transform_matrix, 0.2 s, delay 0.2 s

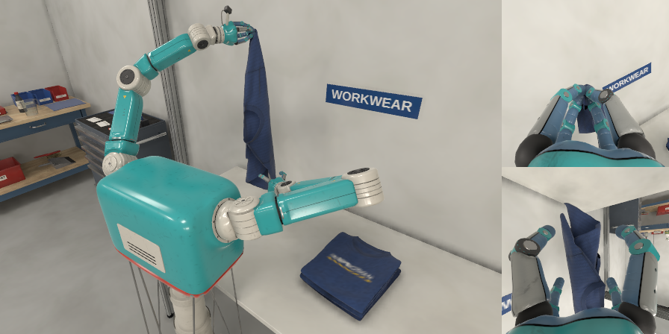R 427 -117 340, 60 69 -40, -32 67 67, 110, tips 0 -61 123, 62 0 123, 0 62 123, -62 0 123. L 579 64 905, 90 -44 1, -41 -81 42, 1, tips 0 5 124, 7 0 125, 0 -9 126, -7 0 126. Base. Camera -490 -671 1014, 71 51 -48, 56 -83 -4
right matrix: -0.736 -0.318 0.597 0.427 0.274 0.667 0.693 -0.117 -0.619 0.674 -0.404 0.340; gripper: 0.110; thumb: 0.000 -0.061 0.123; index: 0.062 0.000 0.123; middle: 0.000 0.062 0.123; ring: -0.062 0.000 0.123
left matrix: 0.177 -0.407 0.896 0.579 0.377 -0.813 -0.444 0.064 0.909 0.416 0.009 0.905; gripper: 0.001; thumb: 0.000 0.005 0.124; index: 0.007 0.000 0.125; middle: 0.000 -0.009 0.126; ring: -0.007 0.000 0.126
base: 0.000 0.000 0.000

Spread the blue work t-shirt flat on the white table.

right matrix: -0.674 -0.249 0.695 0.429 0.377 0.694 0.613 -0.097 -0.635 0.675 -0.374 0.352; thumb: 0.000 -0.062 0.123; index: 0.061 0.000 0.123; middle: 0.000 0.061 0.123; ring: -0.061 0.000 0.123
left matrix: 0.139 -0.320 0.937 0.596 0.393 -0.851 -0.349 0.042 0.909 0.417 0.008 0.896; gripper: 0.000; thumb: 0.000 -0.021 0.105; index: -0.028 0.000 0.094; middle: 0.000 0.030 0.093; ring: 0.031 0.000 0.094
